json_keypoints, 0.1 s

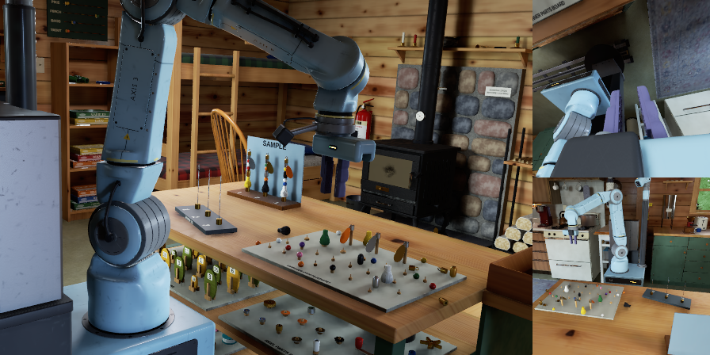R 271 -278 246, -1 0 -100, -10 -100 0, 21. Base. Camera -426 -871 432, 67 72 -19, 74 -67 6
{"arm": {"points": [271.9, -277.9, 366.1, 272.8, -257.5, 246.1, 268.8, -298.4, 246.1]}, "base": [0.0, 0.0, 0.000]}

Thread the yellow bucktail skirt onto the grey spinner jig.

{"arm": {"points": [327.6, -248.8, 348.1, 328.9, -228.5, 228.1, 323.9, -269.3, 228.1]}, "base": [0.0, 0.2, 0.000]}
